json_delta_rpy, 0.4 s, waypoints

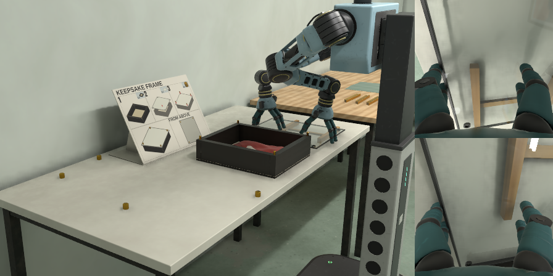R 465 -110 829, -16 1 -99, -99 -1 16, 112, tips 18 -71 129, 19 66 131, -19 66 131, -19 -71 129. L 231 -112 830, 16 0 -99, 99 0 16, 112, tips 19 66 131, 19 -72 128, -19 -72 128, -19 66 131. Base. Camera -552 1831 1446, 55 -78 -30, -82 -57 0

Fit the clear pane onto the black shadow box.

{"right": {"position": {"x": -8.6, "y": -0.5, "z": -0.7}, "rotation": {"roll": 0.0, "pitch": 0.3, "yaw": 0.0}, "grip": 0.96, "thumb": {"thumb_x": 0.0, "thumb_y": 10.7, "thumb_z": 3.2}, "index": {"index_x": 0.0, "index_y": -0.1, "index_z": 0.0}, "middle": {"middle_x": 0.0, "middle_y": 0.3, "middle_z": 0.6}, "ring": {"ring_x": 0.0, "ring_y": 9.5, "ring_z": 4.2}}, "left": {"position": {"x": 8.9, "y": 0.7, "z": -0.2}, "rotation": {"roll": 0.1, "pitch": -0.3, "yaw": 0.1}, "grip": 0.97, "thumb": {"thumb_x": 0.0, "thumb_y": -0.2, "thumb_z": 0.1}, "index": {"index_x": 0.0, "index_y": 14.2, "index_z": 5.1}, "middle": {"middle_x": 0.0, "middle_y": 14.3, "middle_z": 5.1}, "ring": {"ring_x": 0.0, "ring_y": 0.4, "ring_z": 0.3}}, "base": {"forward": 0.1, "left": -0.1, "turn_left": 0.0}}
